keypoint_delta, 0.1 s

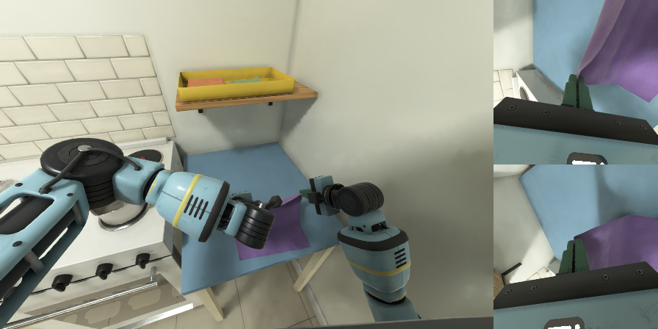R 204 455 382, -29 69 66, 20 72 -66, 2. L -23 454 322, -18 69 70, 18 72 -67, 2. Base. Head -3 40. Camera 1408, 0 64 76, 100 0 0

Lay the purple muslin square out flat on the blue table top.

R498502507503509494501502499 L498503512497502497499509492
